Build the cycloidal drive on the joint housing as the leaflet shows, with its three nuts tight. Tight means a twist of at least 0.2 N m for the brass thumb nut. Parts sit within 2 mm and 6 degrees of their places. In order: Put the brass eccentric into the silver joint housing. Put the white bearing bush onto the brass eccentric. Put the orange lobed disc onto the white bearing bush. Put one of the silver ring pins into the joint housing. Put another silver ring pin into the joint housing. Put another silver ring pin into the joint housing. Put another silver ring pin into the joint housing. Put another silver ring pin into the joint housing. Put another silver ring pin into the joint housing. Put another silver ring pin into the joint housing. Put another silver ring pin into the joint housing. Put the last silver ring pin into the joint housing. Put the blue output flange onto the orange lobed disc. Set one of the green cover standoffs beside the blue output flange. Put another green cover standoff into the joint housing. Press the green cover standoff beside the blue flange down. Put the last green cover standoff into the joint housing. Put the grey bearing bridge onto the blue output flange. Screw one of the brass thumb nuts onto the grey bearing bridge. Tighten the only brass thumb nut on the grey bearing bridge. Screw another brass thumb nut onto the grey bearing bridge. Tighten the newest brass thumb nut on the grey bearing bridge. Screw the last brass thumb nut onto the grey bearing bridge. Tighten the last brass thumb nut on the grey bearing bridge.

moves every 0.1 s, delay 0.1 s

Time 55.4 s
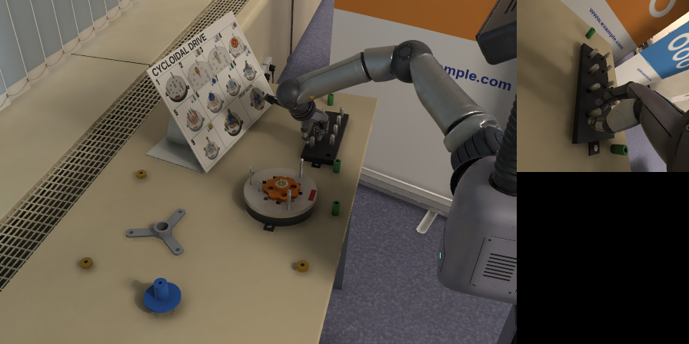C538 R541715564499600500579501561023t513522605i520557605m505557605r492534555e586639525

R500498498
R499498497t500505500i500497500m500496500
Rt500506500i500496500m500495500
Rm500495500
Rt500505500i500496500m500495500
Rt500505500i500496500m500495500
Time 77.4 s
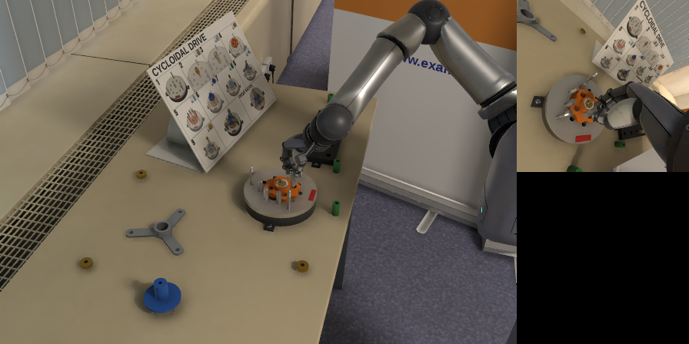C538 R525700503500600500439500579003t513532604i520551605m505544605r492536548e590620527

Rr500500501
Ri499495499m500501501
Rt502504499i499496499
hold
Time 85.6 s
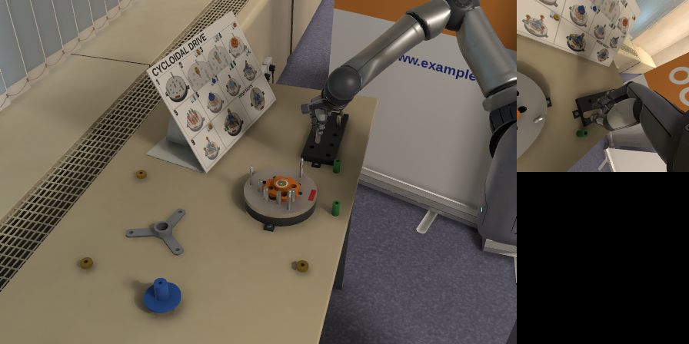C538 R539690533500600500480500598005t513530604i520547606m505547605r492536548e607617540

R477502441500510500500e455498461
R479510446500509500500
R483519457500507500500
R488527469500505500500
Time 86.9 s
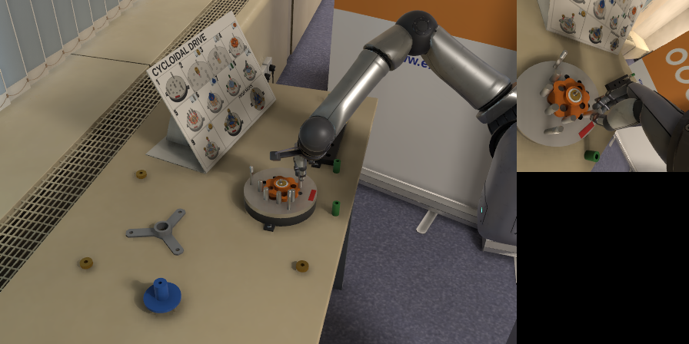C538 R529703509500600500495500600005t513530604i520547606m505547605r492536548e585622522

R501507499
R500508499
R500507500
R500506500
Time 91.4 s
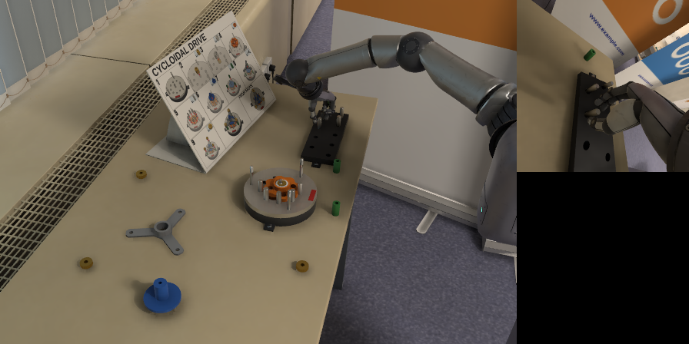C538 R548715588500600499579500562023t513522604i520557606m505557605r492534555e594644545

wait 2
R500499499
Rt500504500i500494499m500496500
Rt500505500i500493499m500495500
Rm500495500
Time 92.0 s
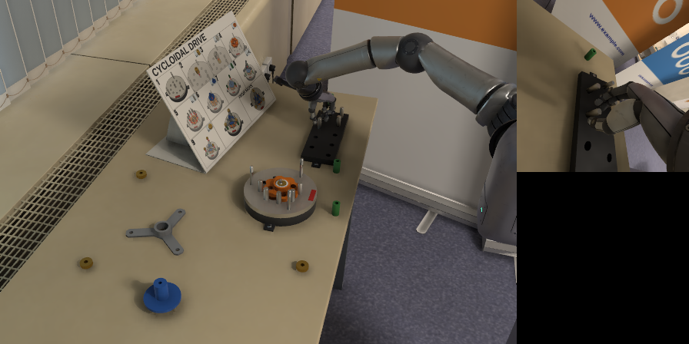C538 R548715588500600499579500562019t513523604i520555605m505555605r492534555e594644545

Rt500504500i499495500m500495500
Rt500504500i500496500m500495500
Rt500504500i500496500m500495500
Rt500504500i500495500m500495500
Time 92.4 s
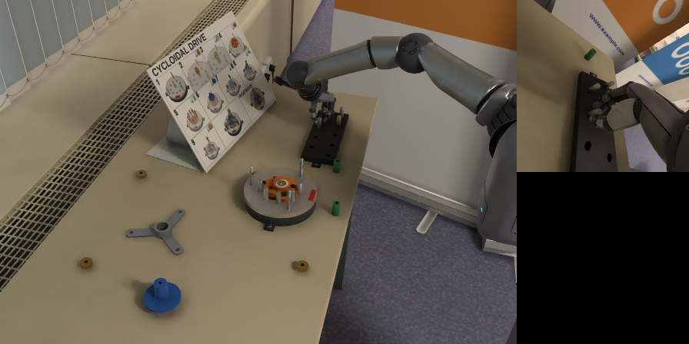C538 R548715588500600499579500562008t513528604i520548605m505549606r492534555e594644545

Rt500499500i500495500
Rt500503499i499499500m500498499
Rt501508497i499498498m500497497r500500498
Rt501511497i499500499m500498498
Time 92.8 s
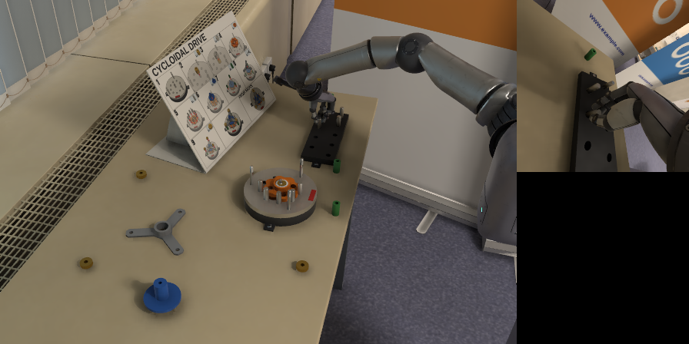C538 R548715588500600499579500562006t513527605i520546606m505547606r492534555e594644545

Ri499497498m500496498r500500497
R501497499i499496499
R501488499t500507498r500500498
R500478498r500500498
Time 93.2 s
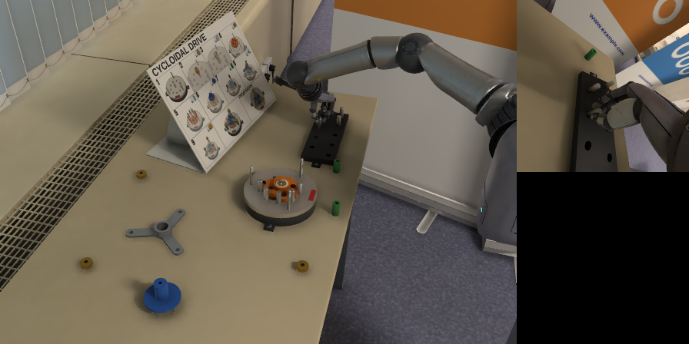C538 R548715588500600499579500562005t513530604i520547605m506547605r492534552e594644545

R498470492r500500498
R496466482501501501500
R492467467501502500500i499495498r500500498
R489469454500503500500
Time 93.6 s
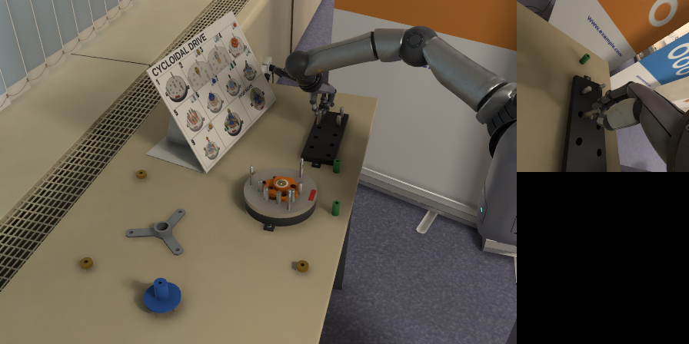C538 R547705585500600500579500561004t513530604i520547606m505547605r492534550e596637544

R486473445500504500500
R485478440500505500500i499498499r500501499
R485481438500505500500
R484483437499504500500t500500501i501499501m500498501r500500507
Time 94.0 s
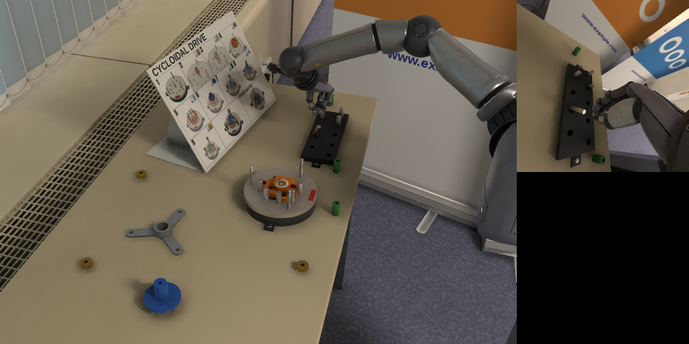C538 R541696566499600500582500557000t513535603i519543604m505544604r492534548e593630539

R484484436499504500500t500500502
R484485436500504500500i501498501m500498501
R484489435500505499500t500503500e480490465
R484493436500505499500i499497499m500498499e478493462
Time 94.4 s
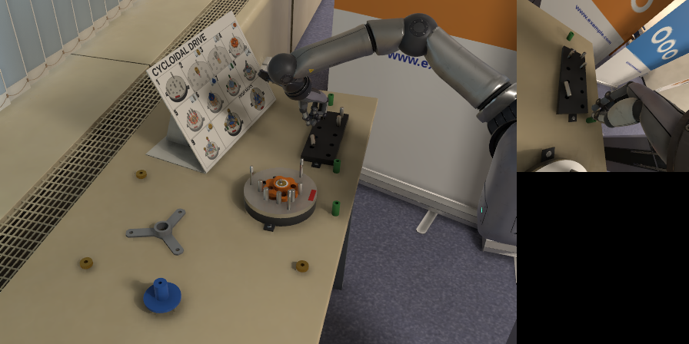C538 R536691543499600500585500553000t513534605i521543606m505542605r492534555e587627529

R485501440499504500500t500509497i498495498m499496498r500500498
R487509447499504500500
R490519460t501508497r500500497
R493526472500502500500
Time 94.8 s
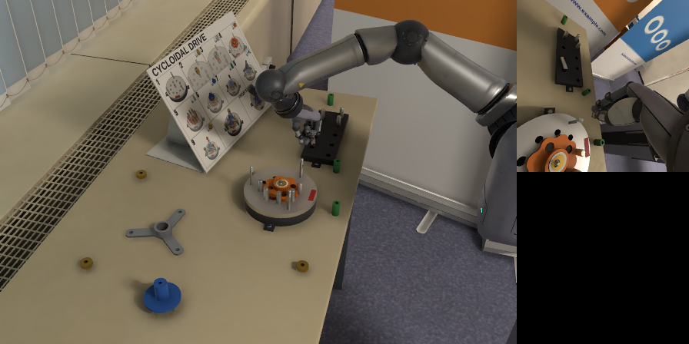C538 R530692523500600500588500548000t512536604i520542605m505542605r492534554e580628519

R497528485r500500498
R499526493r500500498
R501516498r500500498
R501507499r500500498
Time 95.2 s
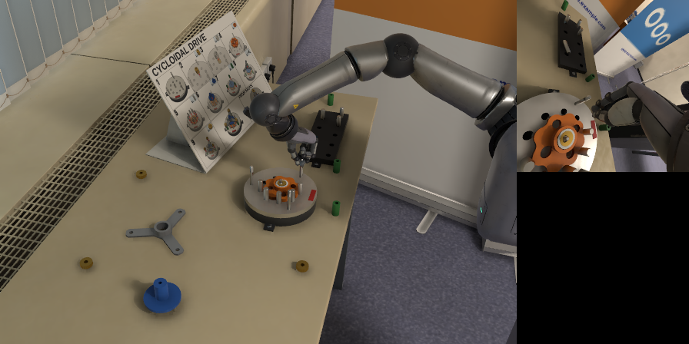C538 R529701517500600500588500547000t513536604i520542605m504541605r492534551e577633517

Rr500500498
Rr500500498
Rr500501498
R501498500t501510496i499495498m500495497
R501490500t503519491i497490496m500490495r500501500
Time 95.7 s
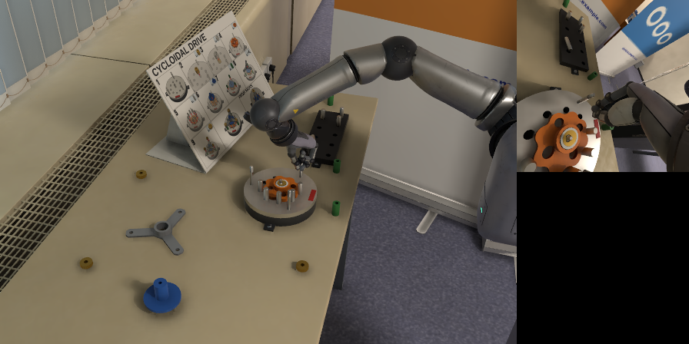C538 R529703517500600500588500547000t513536604i520542605m504541605r492535548e577633517

R501483502500499500500t504529483i495485492m499486491
R503480508500494500500t505529483i495484492m499486491r500501500
R505483517500489500500t504525484i495485492r500501499
R508490529500483500500t503514491i497493496m500496496r500500501
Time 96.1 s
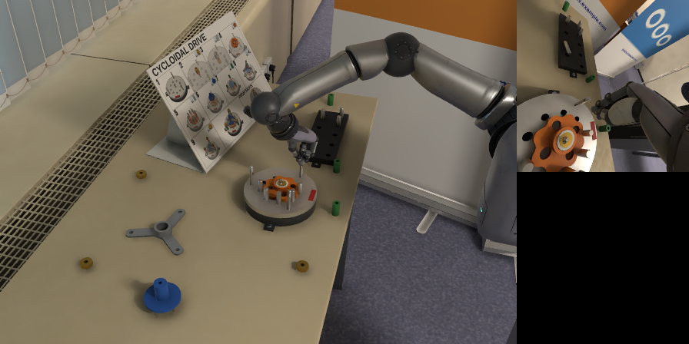C538 R529697519500600500586500551000t513543602i520540605m504537602r492536548e579630519

R511497538500478500500t501493501i500505500m501512503r500499504
R513503547500473500500t500478504i500516501m501519504
R515506553500469500500t500477504i501515501m501518505r500498506
R516508557500467500500i500511501r500499504
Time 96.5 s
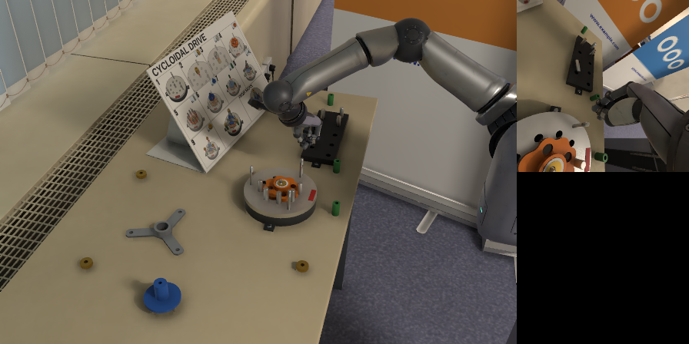C538 R533697534500600500569500573000t514539601i520548605m505541600r492535552e587625528

R516509558500466500500i500506500m500511503r500499503
R515510556500467501500
R515510553500469501500
R513510546501473500500
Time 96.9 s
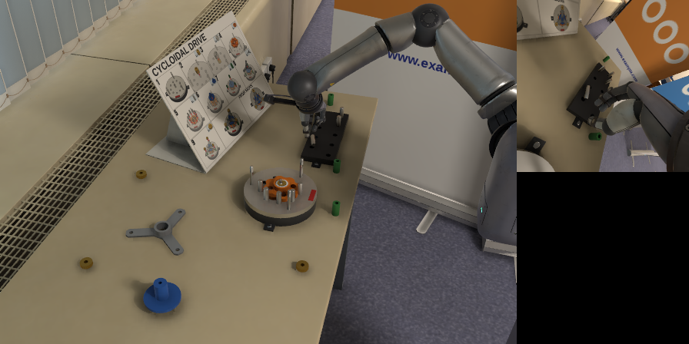C538 R538701555500600499533501594022t513522604i520556605m505556605r492534555e600624541

R511510539501477500500
R508512528501483500500
R506514519500489500500
R503510509500494500500
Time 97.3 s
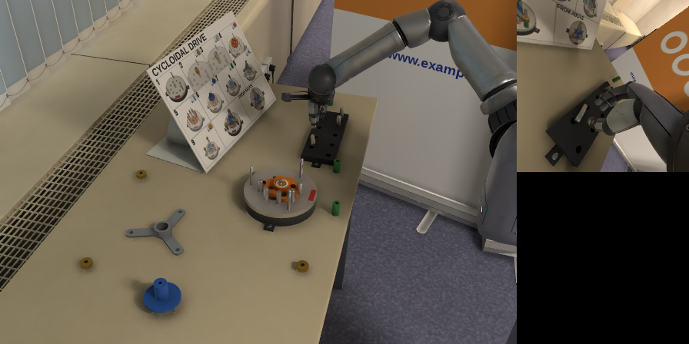C538 R542705569500600499507501600023t513521604i520557605m505557605r492534555e608626547

R501505503
hold
hold
hold
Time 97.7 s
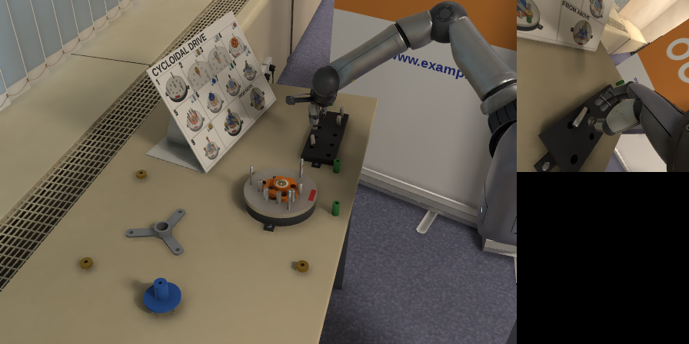C538 R542707570500600499503501600023t513521604i520557605m505557605r492534555e609627548

Rt500499501i500502501
Rt500493502i499510502m500493495
Rt499482502i497521502m499484481
Rt500473499i495525499m499482468
Rt500475497i495523496m500488466
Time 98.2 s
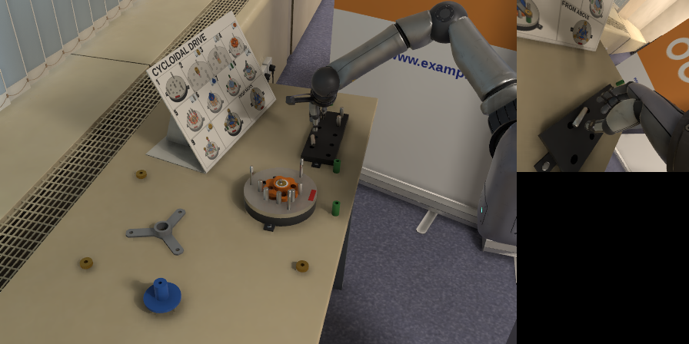C538 R542707570500600499503501600040t512506606i518576607m504542588r492534555e609627548

Ri495513496m501496478
Rm501498490
Rm501499494
Rm500499496
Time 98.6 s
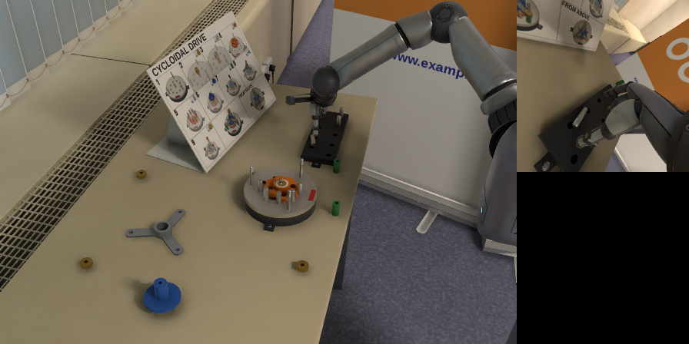C538 R542707570500600499503501600060t512490603i513589604m505537564r492534555e609627548

Rt500504501i499497501
R500499499502497499500t500509499i499488497
R500500499503492497500t501514494i500482489
R500500498504488496500t500515488i500485487
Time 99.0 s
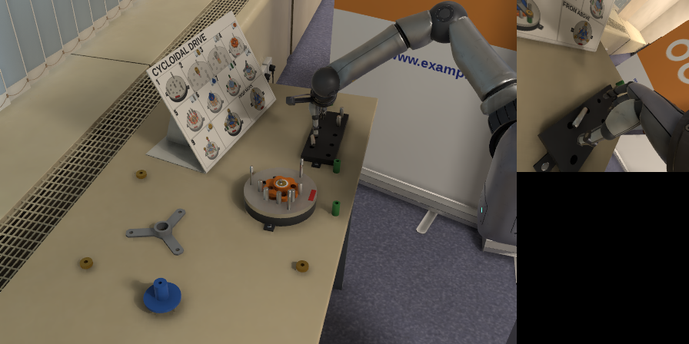C538 R542707570501600501500499600045t513499603i512576601m505537562r492534555e609627548

R500501498505485495500t500511488i501490490
R500501498506483494500t501511492i501490496
R500501498507482493500t501511496i501490499
R500502498507481493500i501495500
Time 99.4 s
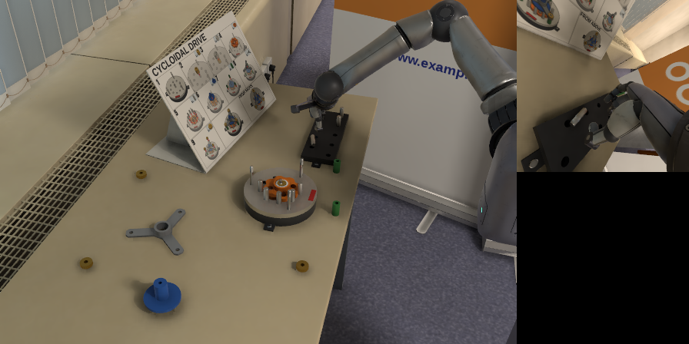C538 R542708570508599509479493598024t513513591i514562591m505537562r492534555e609626547

R500502498507480493500t501504499i501495500
R500502498508478492500t500501500i500496500
R500502498508477492500
R499502497508476492500t500501500i500498500
